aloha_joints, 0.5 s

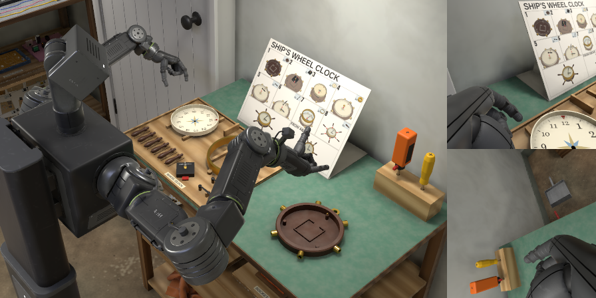R joints 47 114 -29 137 -115 57 18, 447 -405 1170, 99 15 -7, 4 -62 -79, 61, tips 13 -11 103, 13 89 104, 5 37 63, -8 34 56, -18 33 50. L joints 61 46 -40 46 103 -75 -17, 623 349 928, -18 -59 -79, -96 29 0, 41, tips 13 -3 105, 13 -76 105, 6 -37 62, -9 -33 55, -18 -33 50. Torso joints 678. Base. Camera -446 -1074 2054, 52 58 -63, 74 -67 -1
[1.071, 0.798, -0.695, 0.809, 1.801, -1.315, -0.305, 0.50, 0.013, -0.003, 0.105, 0.013, -0.076, 0.105, 0.006, -0.037, 0.062, -0.009, -0.033, 0.055, -0.018, -0.033, 0.050, 0.815, 1.991, -0.509, 2.396, -2.001, 0.995, 0.323, 0.75, 0.013, -0.011, 0.103, 0.013, 0.089, 0.104, 0.005, 0.037, 0.063, -0.008, 0.034, 0.056, -0.018, 0.033, 0.050, 0.678, 0.000, 0.000, 0.000]

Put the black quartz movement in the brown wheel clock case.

[1.067, 0.797, -0.695, 0.808, 1.802, -1.313, -0.309, 0.51, 0.013, -0.002, 0.104, 0.013, -0.076, 0.105, 0.006, -0.037, 0.062, -0.009, -0.034, 0.055, -0.018, -0.033, 0.050, 0.967, 1.413, -0.812, 2.308, -1.204, 0.340, 0.940, 0.76, 0.013, -0.010, 0.103, 0.013, 0.089, 0.104, 0.005, 0.037, 0.062, -0.009, 0.034, 0.056, -0.017, 0.033, 0.050, 0.680, 0.000, 0.000, 0.000]
